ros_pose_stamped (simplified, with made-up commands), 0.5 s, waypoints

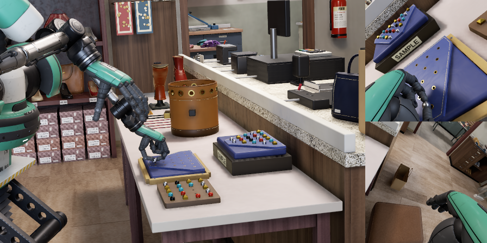R 409 -126 329, 0 0 -100, 100 0 0, 96, tips 15 -12 123, 21 106 124, 4 106 125, -13 107 122, -28 104 102. L 345 513 41, -1 -1 -100, -95 -32 1, 2, tips 18 -34 106, 19 -58 108, 7 -44 66, -10 -42 59, -21 -41 53. Camera 790 -1491 590, -16 97 -20, 99 16 -6
right_pose: {position: {x: 0.4090, y: -0.1257, z: 0.3294}, orientation: {x: -0.707, y: -0.707, z: 0.000, w: 0.000}}
right_gripper: {position: 0.0960}
right_thumb: {thumb_x: 0.0149, thumb_y: -0.0120, thumb_z: 0.1231}
right_index: {index_x: 0.0211, index_y: 0.1056, index_z: 0.1242}
right_middle: {middle_x: 0.0039, middle_y: 0.1063, middle_z: 0.1253}
right_ring: {ring_x: -0.0125, ring_y: 0.1067, ring_z: 0.1216}
right_little: {little_x: -0.0282, little_y: 0.1043, little_z: 0.1022}
left_pose: {position: {x: 0.3447, y: 0.5129, z: 0.0408}, orientation: {x: 0.812, y: -0.584, z: 0.001, w: 0.007}}
left_gripper: {position: 0.0022}
left_thumb: {thumb_x: 0.0177, thumb_y: -0.0337, thumb_z: 0.1061}
left_index: {index_x: 0.0186, index_y: -0.0579, index_z: 0.1082}
left_middle: {middle_x: 0.0066, middle_y: -0.0438, middle_z: 0.0661}
left_ring: {ring_x: -0.0099, ring_y: -0.0420, ring_z: 0.0589}
left_little: {little_x: -0.0212, little_y: -0.0407, little_z: 0.0533}

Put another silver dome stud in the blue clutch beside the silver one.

right_pose: {position: {x: 0.4087, y: -0.1258, z: 0.3295}, orientation: {x: -0.707, y: -0.707, z: 0.000, w: 0.000}}
left_pose: {position: {x: 0.3452, y: 0.5112, z: 0.0327}, orientation: {x: 0.812, y: -0.584, z: 0.001, w: 0.007}}
left_gripper: {position: 0.0000}
left_thumb: {thumb_x: 0.0175, thumb_y: -0.0347, thumb_z: 0.1051}
left_index: {index_x: 0.0193, index_y: -0.0538, index_z: 0.1061}
left_middle: {middle_x: 0.0066, middle_y: -0.0438, middle_z: 0.0662}
left_ring: {ring_x: -0.0100, ring_y: -0.0422, ring_z: 0.0591}
left_little: {little_x: -0.0207, little_y: -0.0406, little_z: 0.0534}
